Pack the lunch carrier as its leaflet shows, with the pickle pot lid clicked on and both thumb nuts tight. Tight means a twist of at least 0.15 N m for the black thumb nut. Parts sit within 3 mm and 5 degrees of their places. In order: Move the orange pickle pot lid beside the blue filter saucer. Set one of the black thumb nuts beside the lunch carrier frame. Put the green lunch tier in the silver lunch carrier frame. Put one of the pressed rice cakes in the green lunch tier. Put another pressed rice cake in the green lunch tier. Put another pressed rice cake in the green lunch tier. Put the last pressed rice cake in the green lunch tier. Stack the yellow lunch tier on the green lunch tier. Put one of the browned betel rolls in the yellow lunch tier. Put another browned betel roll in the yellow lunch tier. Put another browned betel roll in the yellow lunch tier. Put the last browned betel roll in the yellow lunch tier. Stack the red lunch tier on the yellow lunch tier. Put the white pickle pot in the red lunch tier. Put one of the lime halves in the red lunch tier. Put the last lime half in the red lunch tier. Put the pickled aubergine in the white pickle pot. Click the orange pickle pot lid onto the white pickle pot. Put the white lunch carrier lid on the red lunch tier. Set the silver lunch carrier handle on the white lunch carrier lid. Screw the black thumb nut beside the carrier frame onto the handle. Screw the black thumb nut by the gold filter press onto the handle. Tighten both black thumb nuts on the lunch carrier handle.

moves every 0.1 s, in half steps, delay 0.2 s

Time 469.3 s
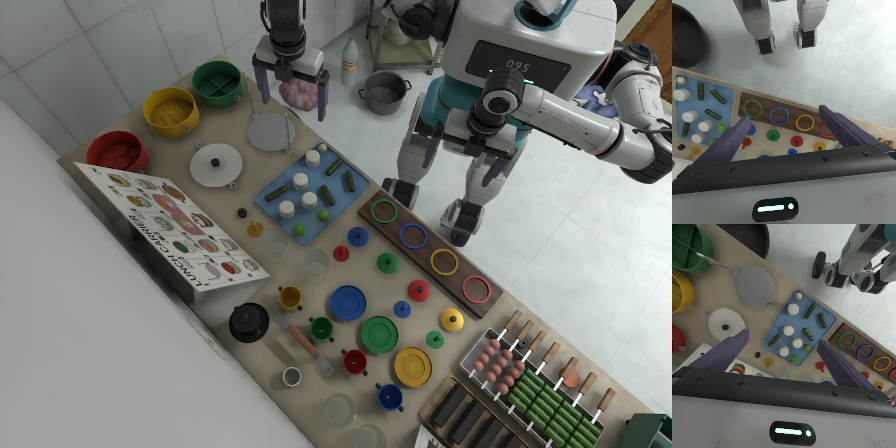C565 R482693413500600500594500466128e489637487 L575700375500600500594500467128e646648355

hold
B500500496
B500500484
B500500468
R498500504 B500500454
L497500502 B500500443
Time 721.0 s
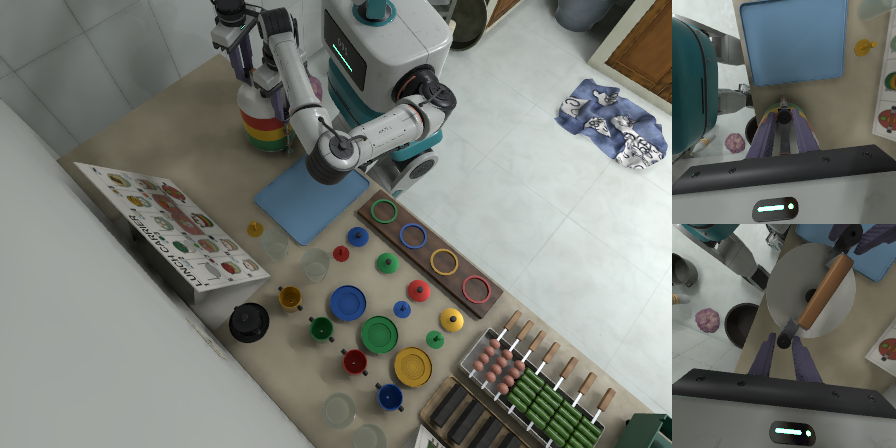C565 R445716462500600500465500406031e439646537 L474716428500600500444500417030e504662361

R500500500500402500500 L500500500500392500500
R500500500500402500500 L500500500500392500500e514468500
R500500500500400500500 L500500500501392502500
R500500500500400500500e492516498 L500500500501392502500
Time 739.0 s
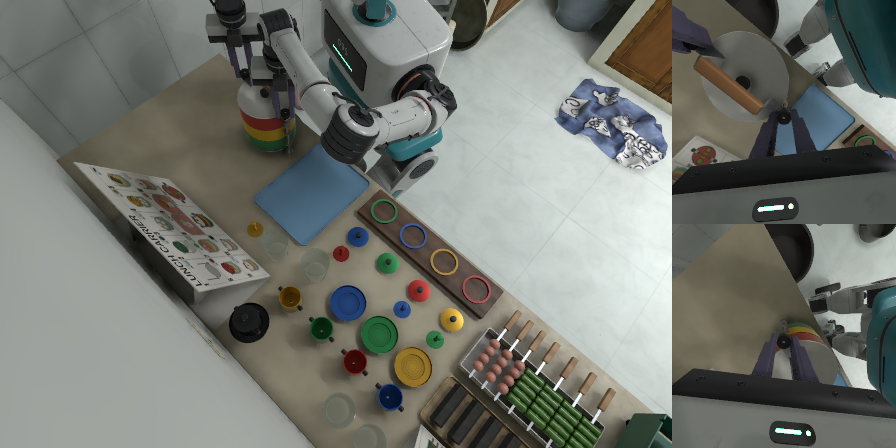C565 R445716462500600500599500489025e434656536 L474716428500600499598500482025e509650362

R500500500500598500500 L501500502500608500500e487526499
R500500500500600500500 L501500502499610498500
R500500500500600500500e510480501 L501500502499610498500
R500500500500600500500 L501500502500608500500
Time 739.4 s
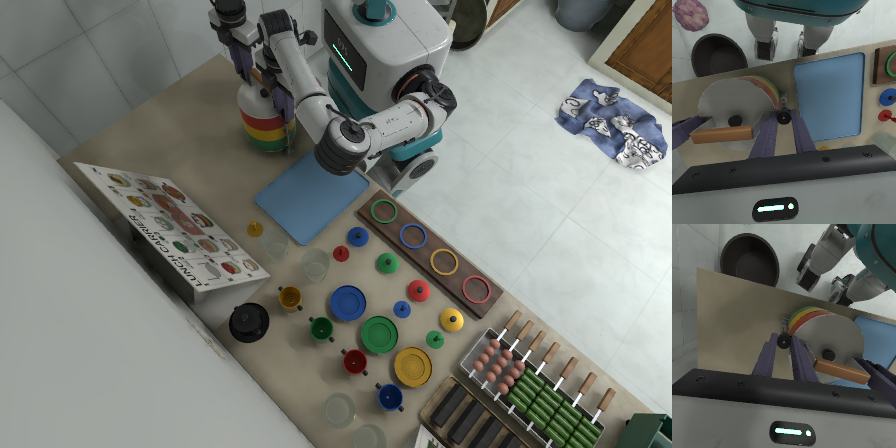C565 R445716462500600500565500424025e435652536 L474716428499600500553500415025e507657361

R500500500500598500500 L501500502500608500500
R500500500500598500500e513478501 L501500502500608500500e489522502
R500500500500596500500 L501500502499604498500
R500500500500578500500 L501500502499586498500
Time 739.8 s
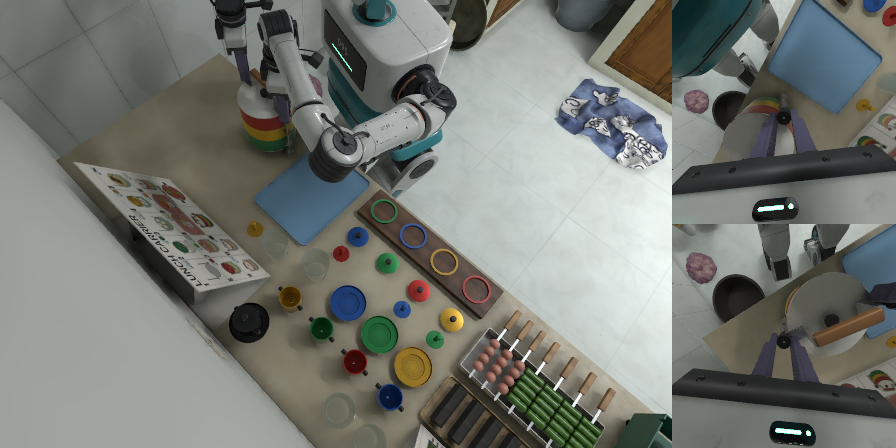C565 R445716462500600500495500400025e438648537 L474716428500600500473500404025e504663361

R500500500500556500510 L501500502500560500510
R500500500500528500506 L500500500500530500506
R500500500500502500500 L500500500500502500500
R500500500500478500500 L500500500500476500500
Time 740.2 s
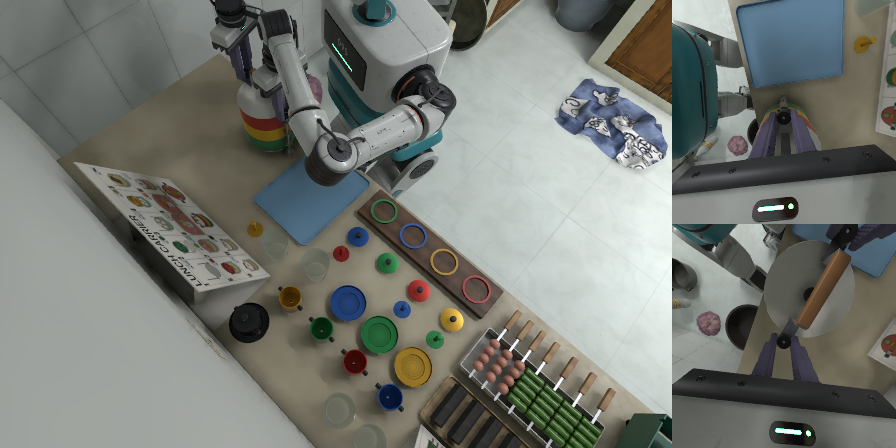C565 R445716462500600500445500416025e439646537 L474716428500600500426500433025e503666361

R500500500500458500500e497504499 L500500500500456500500
R500500500500434500500 L500500500500428500500
R500500500500412500500 L500500500500404500500e512470500
R500500500500402500500 L500500500500394500500
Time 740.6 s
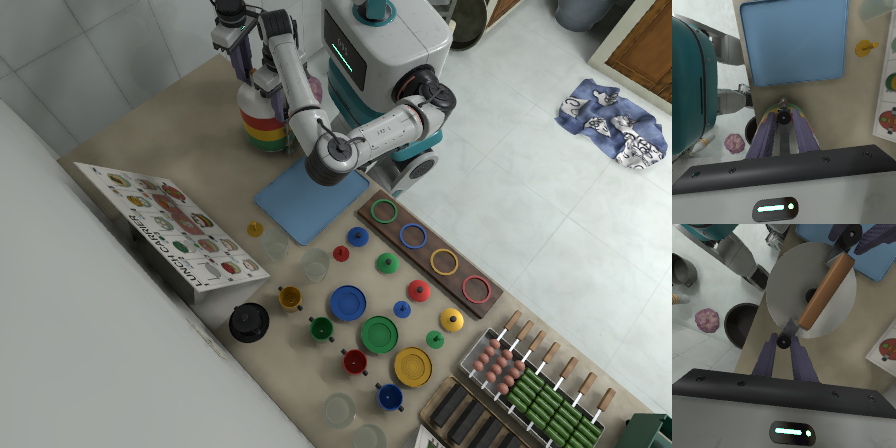C565 R445716462500600500465500406031e438647537 L474716428500600500444500417031e503664361

R500500500500402500500e491518497 L500500500500392500500
R500500500500402500500 L500500500501392502500
R498500501500400500500 L500498500501392502500
R500500500500400500500e491516497 L500498500500392500500e514470503
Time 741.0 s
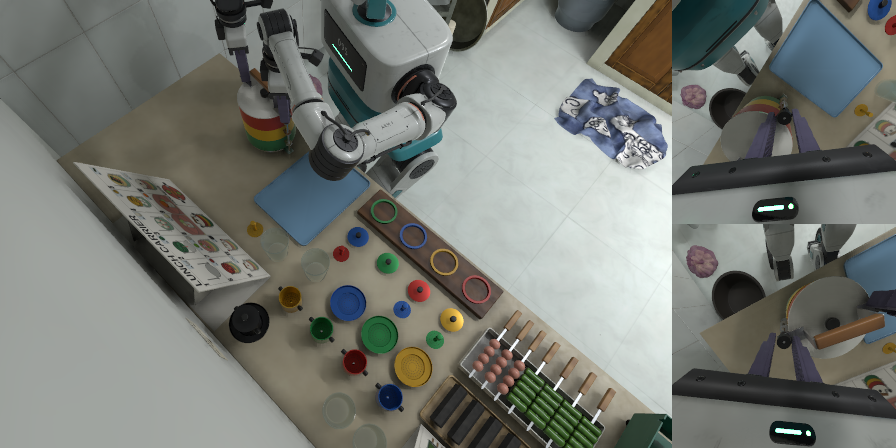C565 R445716462500600500537500407031e436652536 L474716428500600499521499402031e506658361

R500500500500402500500 L500500500502392499500
R500500500501402502500 L500500500502392499500
R500502500501400502500e492514496 L500500500500392500500e516468506
R500500500500400500500 L500500500500392500500
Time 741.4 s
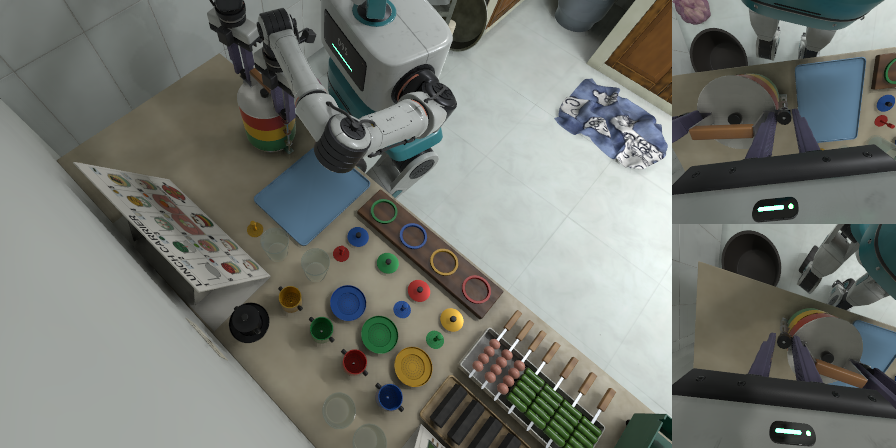C565 R445716462500600500591500458031e434656536 L474716428500600500586500449031e509652362

R500500500500402500500 L501500502500392500500
R500500500500402500500e495514496 L500500500501392502500e518466510
R500500500500400500500 L500500500501392502500
R500500500500400500500 L502498499500392500500
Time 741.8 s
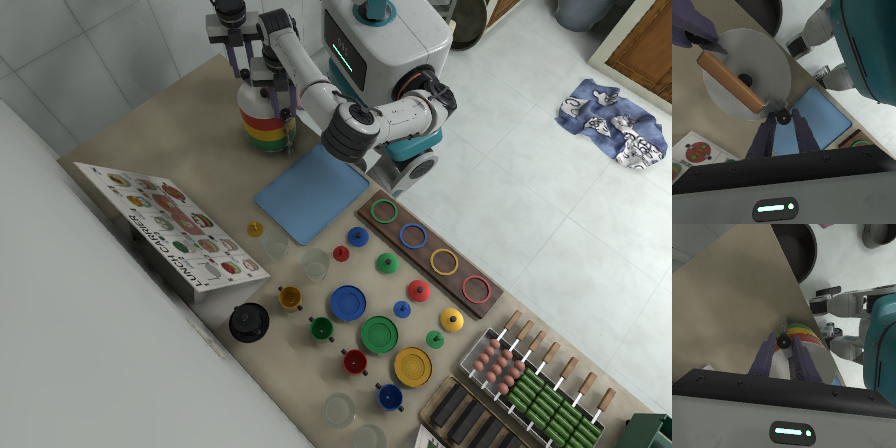C565 R445716462500600500595500533031e432659535 L474716428500600500596500530031e512644364

R500500500500402500500e494514494 L500500500500394500500
R500500500500402500500 L498500501500394500500
R500500500501400502500 L500500500500392500500e520460523
R500500500500400500500 L500500500500392500500
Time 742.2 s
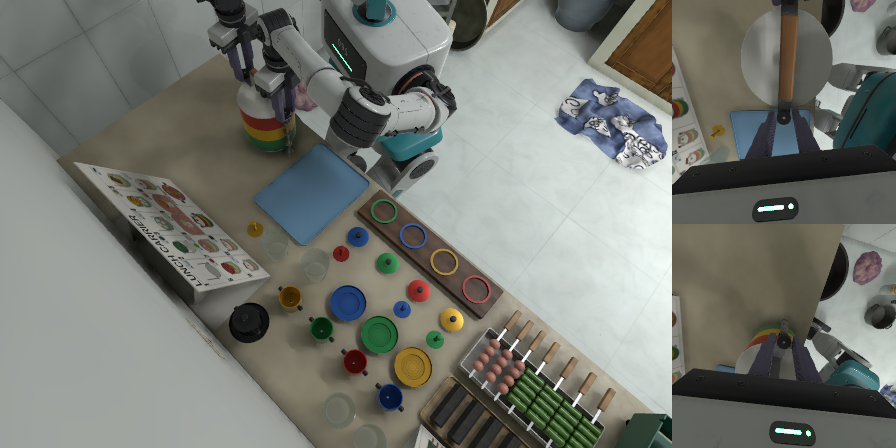C565 R445716462500600500546500589031e431663534 L474716428500600500543500590031e516637367

R500500500500402500500e496512498 L502500499500392500500
R500502500500402500500 L500500500500392500500
R500500500500400500500 L500500500500392500500
R500500500500400500500e496512498 L500500500500392500500e525462538
